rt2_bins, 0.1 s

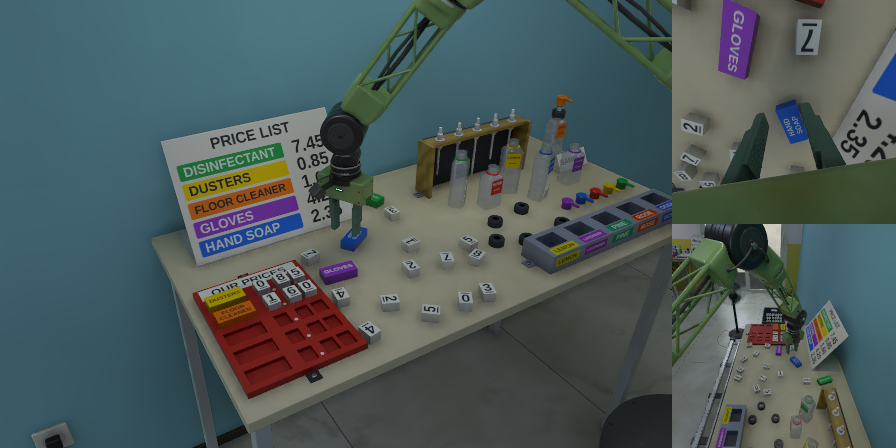R 915 -54 878, 0 0 -100, 91 -42 0, 43. Base. Camera 787 985 1540, 12 -84 -52, -99 -13 -2

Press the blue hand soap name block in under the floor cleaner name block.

0 125 119 124 127 128 133 150 128 128 128
